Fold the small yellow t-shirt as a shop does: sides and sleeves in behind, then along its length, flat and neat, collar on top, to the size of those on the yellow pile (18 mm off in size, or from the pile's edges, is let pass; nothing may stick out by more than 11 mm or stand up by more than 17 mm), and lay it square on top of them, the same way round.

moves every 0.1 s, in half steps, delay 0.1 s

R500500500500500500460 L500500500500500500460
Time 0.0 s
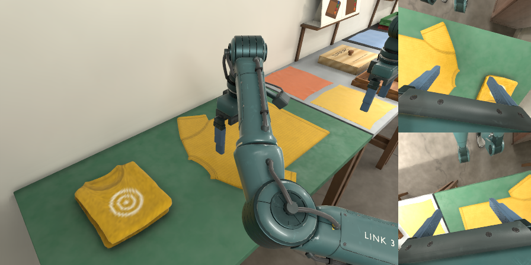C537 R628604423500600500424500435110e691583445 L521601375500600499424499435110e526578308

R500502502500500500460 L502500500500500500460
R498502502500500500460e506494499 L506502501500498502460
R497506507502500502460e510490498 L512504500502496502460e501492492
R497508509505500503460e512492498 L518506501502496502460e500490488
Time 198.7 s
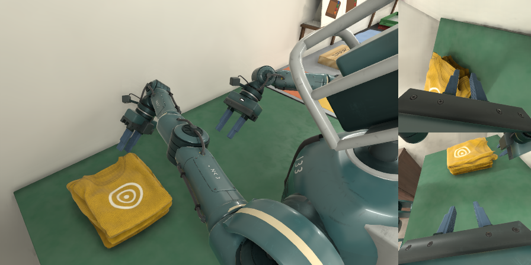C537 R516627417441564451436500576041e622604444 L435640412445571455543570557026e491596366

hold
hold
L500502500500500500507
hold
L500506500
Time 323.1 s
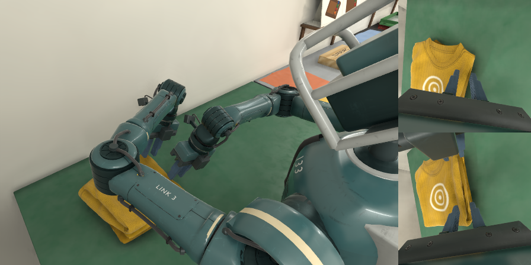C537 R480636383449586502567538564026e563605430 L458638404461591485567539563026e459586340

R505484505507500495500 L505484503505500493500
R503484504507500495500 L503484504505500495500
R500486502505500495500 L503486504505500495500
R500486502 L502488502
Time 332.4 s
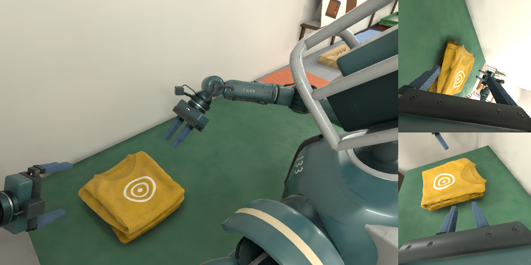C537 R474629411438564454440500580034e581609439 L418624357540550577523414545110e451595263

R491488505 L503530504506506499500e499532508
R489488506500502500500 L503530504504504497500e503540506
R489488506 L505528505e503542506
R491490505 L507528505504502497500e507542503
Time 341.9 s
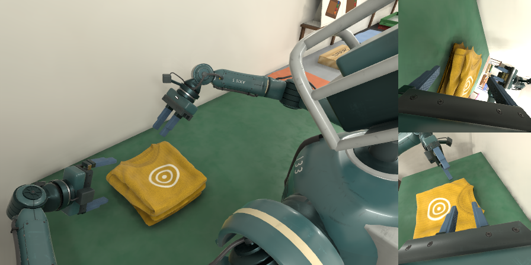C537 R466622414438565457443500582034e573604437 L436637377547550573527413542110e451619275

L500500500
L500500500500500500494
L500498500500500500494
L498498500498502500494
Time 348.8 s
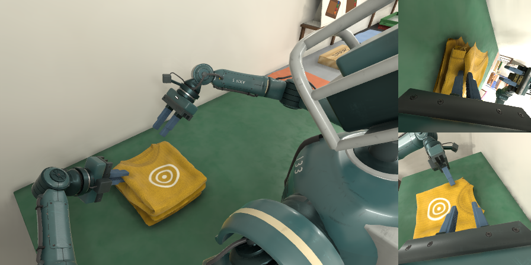C537 R466622414438565457443500582034e573604437 L444642385550558564535418546005e450621283

L500502500500500500497
hold
hold
L500500500500500500504
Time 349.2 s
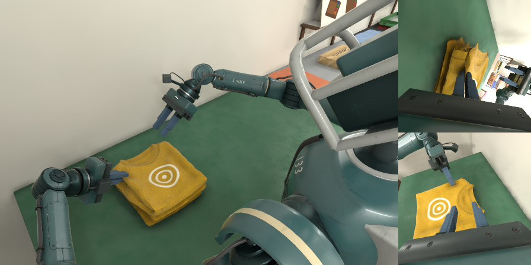C537 R466622414438565457443500582034e573604437 L444642385550558564535418546005e450621283

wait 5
L500498498502500502500
L502494498505500503500
L504492497505500503500
L504490497505502503500
L504488497507502505500
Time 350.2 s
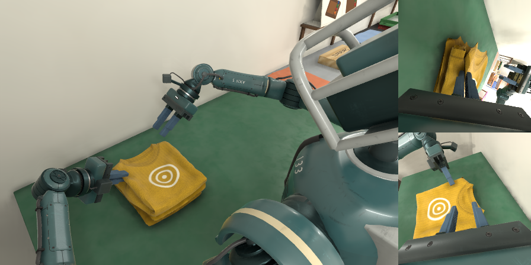C537 R466622414438565457443500582034e573604437 L444641384549557566537418544005e450620282

L503488495507500505500
L505486495507500507500
L507486495509500507500
L509486493509498507500
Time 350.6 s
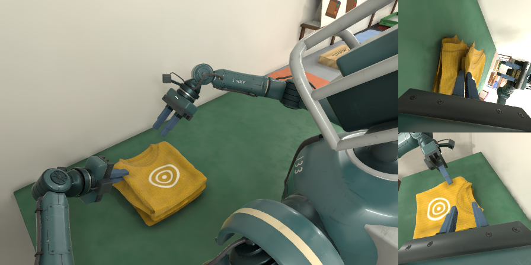C537 R466622414438565457443500582034e573604437 L445638384547556568541418539005e451620278

L509488491507498509500
L509488491507498509500
L511490490507498509500
L513490490507498509500
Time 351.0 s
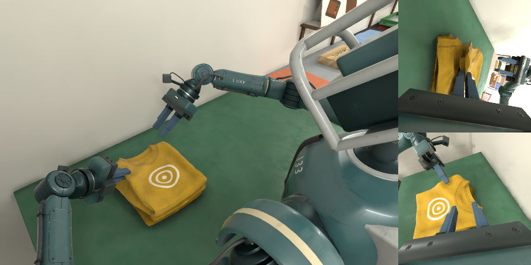C537 R466622414438565457443500582034e573604437 L447635382542554572545418535005e452618273

L513492490507498507500
L511492490505498507500
L511492492505498507500
L511494492505498505500
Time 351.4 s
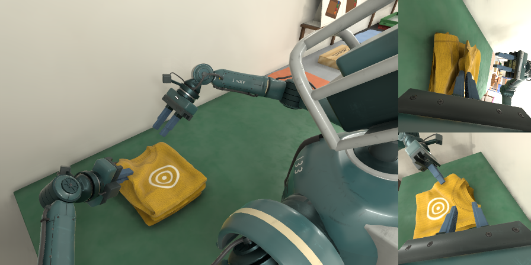C537 R466622414438565457443500582034e573604437 L450633380537554576550420532005e453616267

L509496495505500503500
L505496495503500504500
L504498497503500504500
L502498498
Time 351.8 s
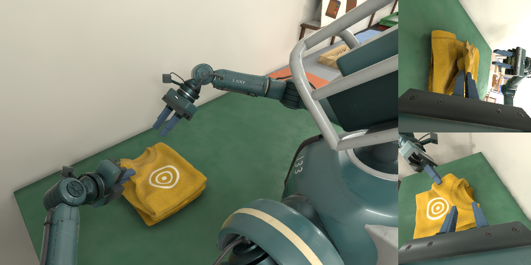C537 R466622414438565457443500582034e573604437 L452633379536553577552420531005e453615265

hold
hold
hold
R498500500
L502500500
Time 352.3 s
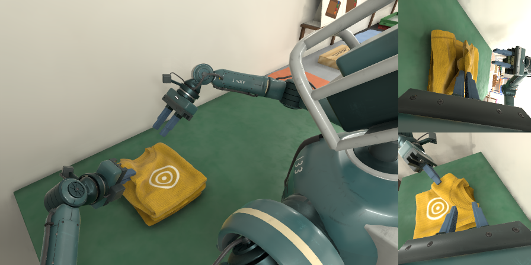C537 R466622414438565457443500582034e573604437 L452632378535552577552420530005e453615265

R494502499
R490502500 L502500498
R486504498
R484506498
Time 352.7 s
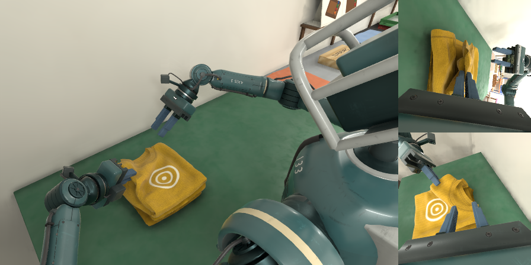C537 R464622414438565457443500582034e571604436 L452632378535552577552420530005e453615264

R481506497 L502500498
R479506497
R475508496502500498500 L504498497
R473510494
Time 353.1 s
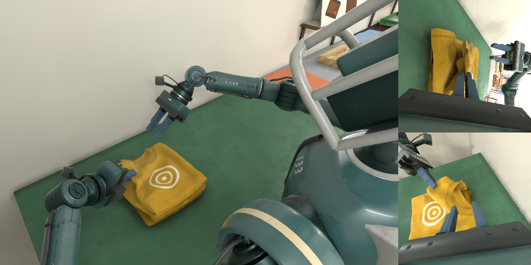C537 R460624414438566457443500582034e567603433 L452632378535553577552420530005e454614264

R470508492 L502498498
R469508493500502500500 L504500497
R469510493 L504498497
R468512491502502500500 L504498497
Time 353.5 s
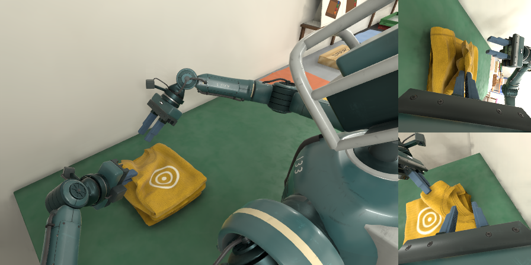C537 R453626412438566457443500582034e560603428 L453632377535552577552420530005e454614263

R468512487 L504498497
R467510485 L503500495
R469512483 L503498495
R471512482502500498500 L504498497
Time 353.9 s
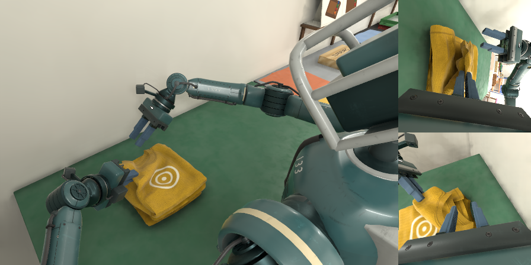C537 R446628409438567458444500583034e554602423 L454632376535552577552420530005e454613262

R473512480 L504498497
R474512478
R477514479 L503500495
R477516479 Le501490492
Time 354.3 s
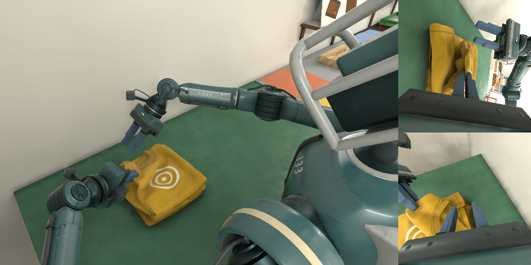C537 R441631404439568458444500583034e548601416 L454632376535553577552420530005e454612261

R479516479 L504498497
R483516480
R485516484502502500500 L502498498
R488514486 L502498498
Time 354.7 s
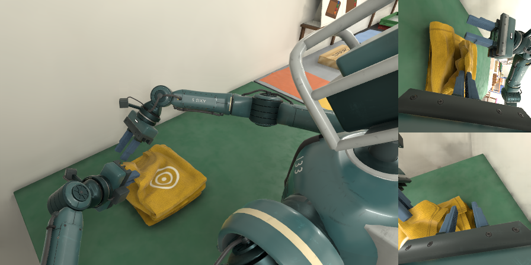C537 R437635400439568459444500583034e544602410 L455631375535552577552420530005e454611261

R488514486
R490512489 L502500498
R493510491 L502500498
R495508493
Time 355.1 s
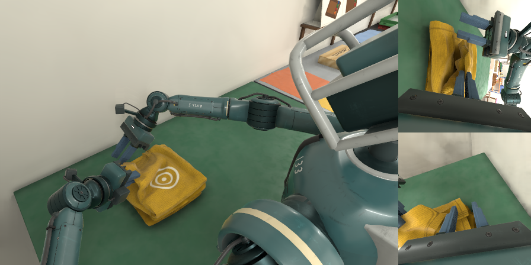C537 R435637398439568459444500583034e542602407 L455631375535552577552420530005e454611260

R495506495
hold
hold
R500500500
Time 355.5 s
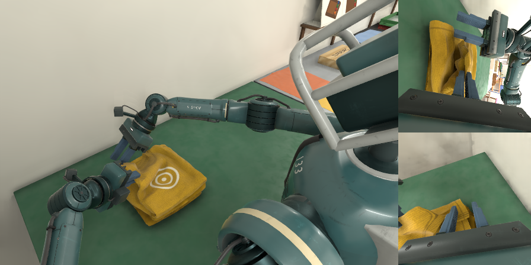C537 R434638397439568459444500583034e541602406 L455631375535552577552420530005e454611260

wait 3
R500502500
R500506500
R502510500
R502510500
R502510502500500498500
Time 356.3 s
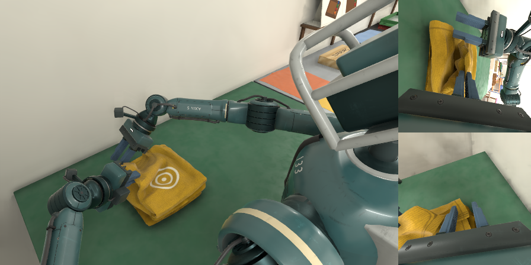C537 R434639397439568459444500583034e542603406 L455631375535552577552420530005e454611260

R502508500
R502506500
R500504500
R500504500
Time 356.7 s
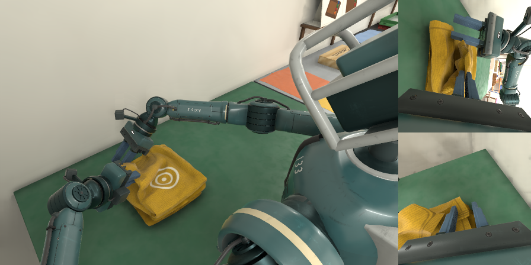C537 R435641397440569459444500583034e541604406 L455631375535552577552420530005e454611260

hold
R500502500
R500502502
R500502500
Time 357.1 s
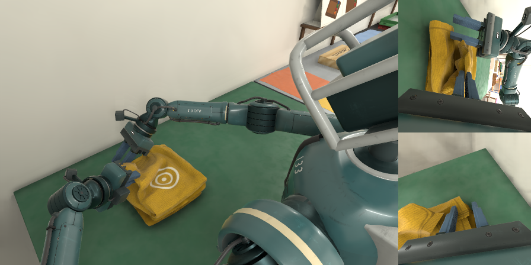C537 R435642397440569459444500583034e541604405 L455631375535552577552420530005e454611260

R500502500
R500504500
hold
R500502500
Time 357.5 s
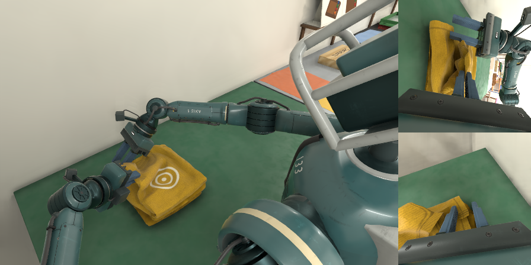C537 R435642397440569459444500583034e541604405 L455631375535552577552420530005e454611260

R500502498
R500504498
R500504500
hold
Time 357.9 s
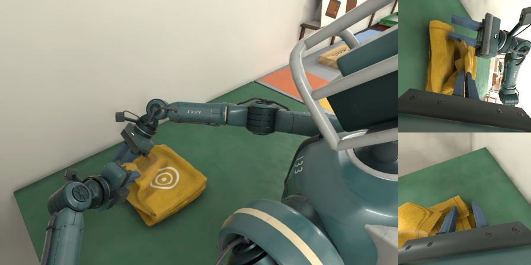C537 R435643397440568459444500583034e541604405 L455631375535552577552420530005e454611260

R500504500
hold
R500500500
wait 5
R502500498500500500494
R503498493
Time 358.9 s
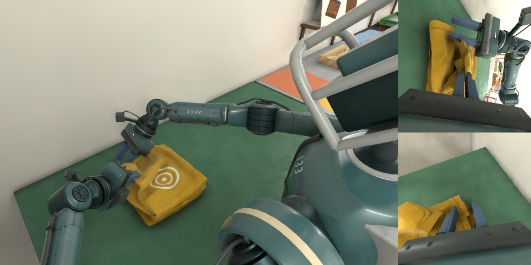C537 R435643397440568459444500583030e542605406 L455631375535552577552420530005e454611260

R505500493500500500494
R505500493
R505500493500498500494
R505500493
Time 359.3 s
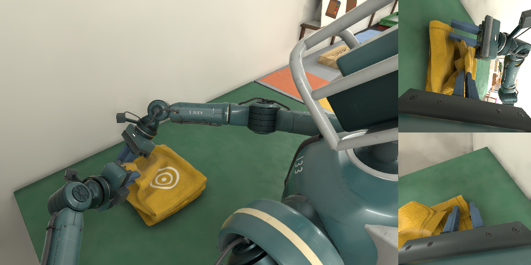C537 R436643395440569459444500583018e543606408 L455631375535552577552420530005e454611260

R503500493500500500494
R503500495
R503500495500500500496
hold
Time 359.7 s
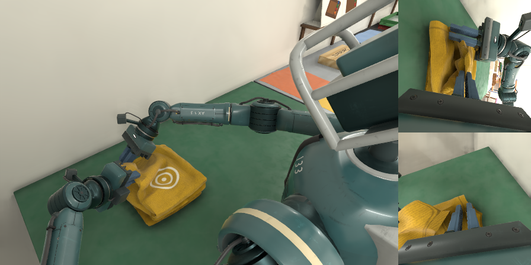C537 R436643394440568459444500583006e544606409 L455631375535552577552420530005e454611260

R500500498500500500497
R500500500
hold
hold
hold
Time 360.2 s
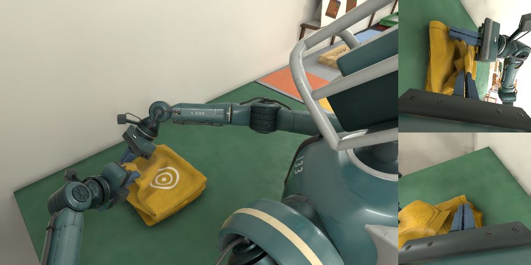C537 R436642394440568459444500583002e544606409 L455631375535552577552420530005e454611260

R502498502500500500504
R505496503
R505494503
R505492503
R505492503
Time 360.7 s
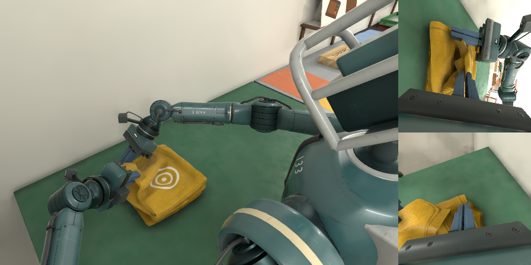C537 R437642395440568459444500583002e545606411 L455631375535552577552420530005e454611260

R505494505
R505494503
R502494502
R502496502
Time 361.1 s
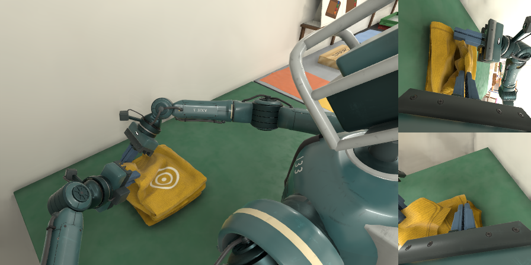C537 R438640396440568459444500583002e546606412 L455631375535552577552420530005e454611260

hold
hold
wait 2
R500500502
R502500502
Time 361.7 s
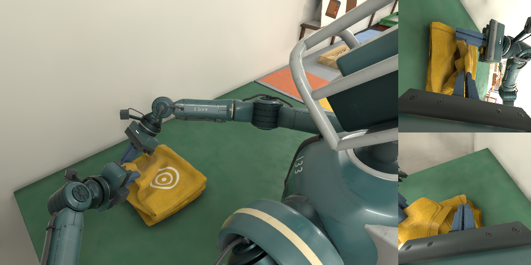C537 R438640396440568459444500583002e546606413 L455631375535552577552420530005e454611260

R505500503500502500500
R507502503
R507502505500502500500
R509500507500502500500
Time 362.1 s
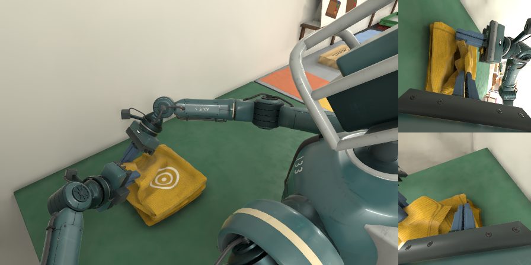C537 R439640396439568459445500583002e548606415 L455631375535552577552420530005e454611260

R509500507500502500500
R509500507500502500500
R509500507500504500500
R511500506502504500500
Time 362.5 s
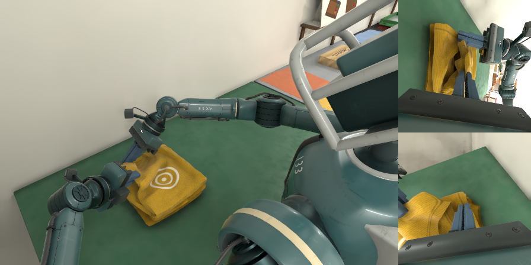C537 R441640398439568461446500584002e550607418 L455631375535552577552420530005e454611260

R511500508
R509500507500502498500
R509502507500504498500
R509500507
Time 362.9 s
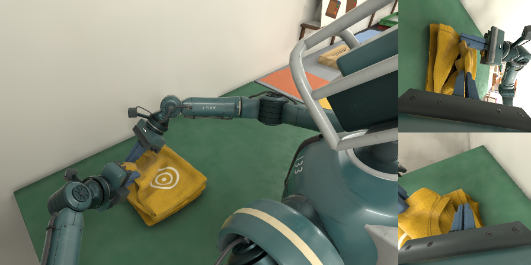C537 R443640399438569462448501586002e553607420 L455631375535552577552420530005e454611260

R509500505
R507500505500502500500
R505500503
R502500502
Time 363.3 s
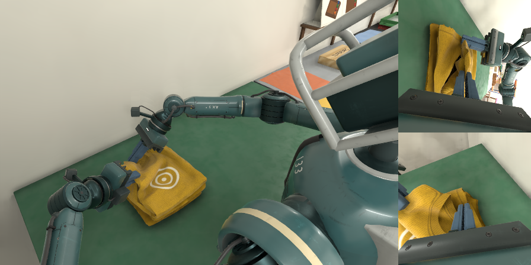C537 R445640400438569464450500586002e554607422 L455631375535552577552420530005e454611260

hold
hold
R500500502
R502500502
R503500504500502500500
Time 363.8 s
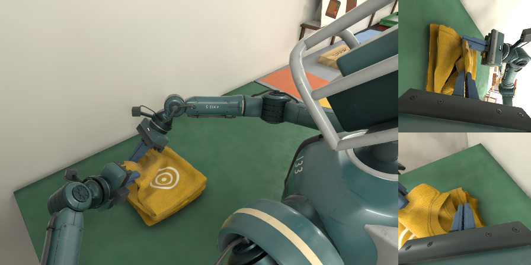C537 R446640401438569464450500586002e555607422 L455631375535552577552420530005e454611260

R503500504
R503500506
R503500506500502500500
R505500507
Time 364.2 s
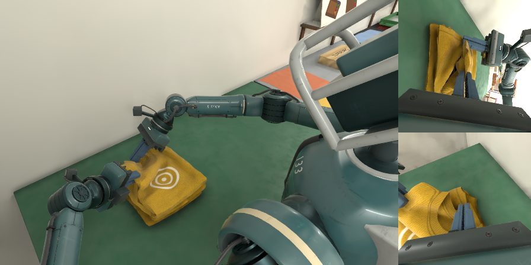C537 R446640402437569464451500587002e555607423 L455631375535552577552420530005e454611260

R505502507502502500500
R505502507
R503500506500502500500
R503500508
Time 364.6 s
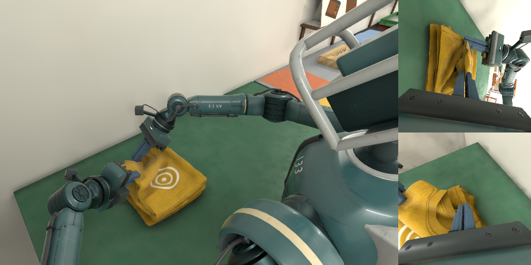C537 R447640403437570466452500588002e557607424 L455631375535552577552420530005e454611260

R503502508500502500500
R505502505500502500500
R503500504500502500500
R503500504
